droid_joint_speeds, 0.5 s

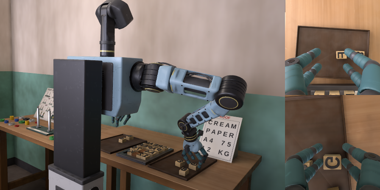R joints 73 79 -118 132 -154 56 -4, 366 -292 36, 41 -5 -91, -12 -99 0, 39, tips 19 -27 131, 19 28 131, -19 27 132, -19 -28 131. L joints 95 45 -113 120 -103 93 75, 387 224 137, 1 38 -93, 100 -1 0, 46, tips 19 31 131, 19 -31 131, -19 -32 131, -19 32 131. Torso joints 787. Base. Camera -718 -772 484, 79 60 -12, 60 -80 4

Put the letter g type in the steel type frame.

[0.00, 0.01, 0.00, 0.01, 0.01, 0.01, -0.01, 0.68, 0.000, 0.004, 0.000, 0.000, 0.000, 0.001, 0.000, -0.003, 0.000, 0.000, 0.003, 0.001, 0.00, 0.00, 0.00, 0.00, 0.00, 0.00, 0.00, 0.58, 0.000, 0.000, 0.000, 0.000, 0.000, 0.000, 0.000, 0.000, 0.000, 0.000, 0.000, 0.000, 0.000, 0.000, 0.000, 0.000]
